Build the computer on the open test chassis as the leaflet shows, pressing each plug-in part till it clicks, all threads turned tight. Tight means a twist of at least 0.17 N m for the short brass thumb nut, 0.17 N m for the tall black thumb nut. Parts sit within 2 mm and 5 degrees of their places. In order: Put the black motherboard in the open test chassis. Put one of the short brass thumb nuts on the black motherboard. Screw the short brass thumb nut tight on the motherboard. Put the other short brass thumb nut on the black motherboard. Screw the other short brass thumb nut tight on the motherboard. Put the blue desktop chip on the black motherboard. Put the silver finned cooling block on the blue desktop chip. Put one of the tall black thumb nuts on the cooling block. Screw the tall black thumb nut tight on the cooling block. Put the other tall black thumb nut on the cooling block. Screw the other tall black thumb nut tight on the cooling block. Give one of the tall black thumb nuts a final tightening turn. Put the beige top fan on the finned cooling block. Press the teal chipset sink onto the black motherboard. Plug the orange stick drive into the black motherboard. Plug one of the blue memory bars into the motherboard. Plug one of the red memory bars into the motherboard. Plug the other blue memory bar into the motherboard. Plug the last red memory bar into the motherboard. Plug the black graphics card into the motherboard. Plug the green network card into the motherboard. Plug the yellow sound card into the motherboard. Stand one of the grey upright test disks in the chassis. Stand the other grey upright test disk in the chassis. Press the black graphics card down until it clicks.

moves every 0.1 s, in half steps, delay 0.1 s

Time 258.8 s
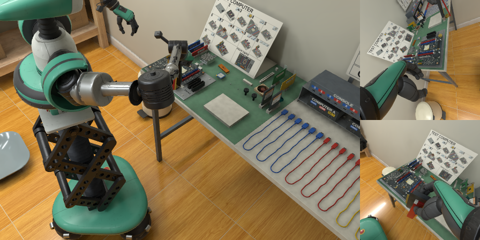C547 R497721537469594512556508583022t515529624i523566624m506566625r490543556l478542551e484654429 L436728619500600500402500522033t515477625i523429625m506429626r490460566l479461560e336650615

B545462485
B544463485
B542465485
B539467487
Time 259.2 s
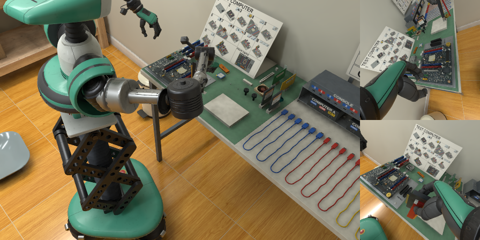C547 R522721527470594513559508580022t515529624i523566624m506566625r490543556l478542551e504654420 L465728611500600500403499526033t515477625i523429625m506429626r490460566l479461560e364650611

B537470488
B533473489
B529476490
Rt504524492 B524479492
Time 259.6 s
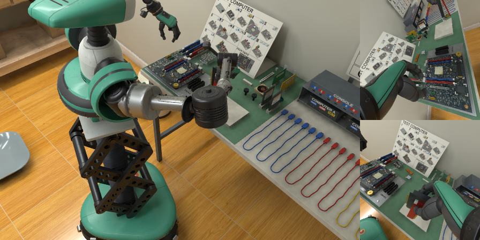C547 R540721519470594514562508578022t515529624i523566624m506566625r490543556l478542551e519654412 L486728604499600500404499529033t515477625i523429625m506429626r490460566l479461560e386650608

B520484493
B515488495
Rt503523492 B509493497
hold
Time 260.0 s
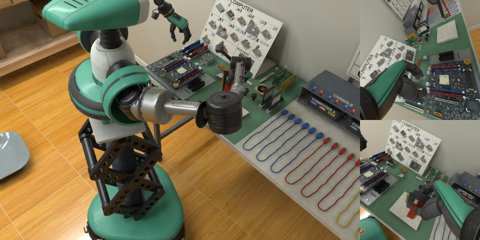C547 R549721515470594515563508577022t516529624i523566624m506566625r490543556l478542551e526654408 L496728601499600501405499531033t515477625i523429625m506429626r490460566l479461560e395650606

hold
R494496500
hold
hold
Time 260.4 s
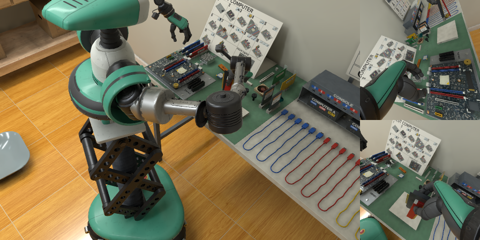C547 R548721515471594515563508577022t516529624i523566624m506566625r490543556l478542551e526654408 L495728601500600500405500531033t515477625i523429625m506429626r490460566l479461560e396650606

hold
hold
Rt502523492
hold
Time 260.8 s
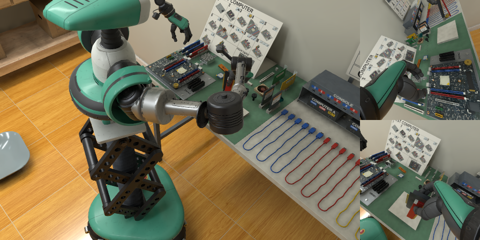C547 R548721515470594515563508577022t516529624i523566624m506566625r490543556l478542551e526654408 L496728601500600500405500531033t515477625i523429625m506429626r490460566l479461560e396650606

hold
hold
hold
hold
hold
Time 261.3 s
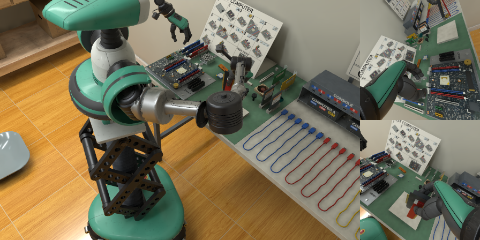C547 R548721515470594515563508577022t515529624i523566624m506566625r490543556l478542551e526654408 L496728601500600500405500531033t515477625i523429625m506429626r490460566l479461560e396650606

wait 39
R499502503
R500508506
R502518510
R501524515
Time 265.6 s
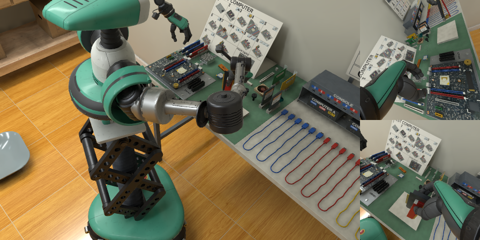C547 R548722516471594515563508577022t515529624i523566624m506566625r490543556l478542551e526654410 L496728601500600500405500531033t515477625i523429625m506429626r490460566l479461560e396650606

R501532519
R500538523
R501540521499500503500
R501536515
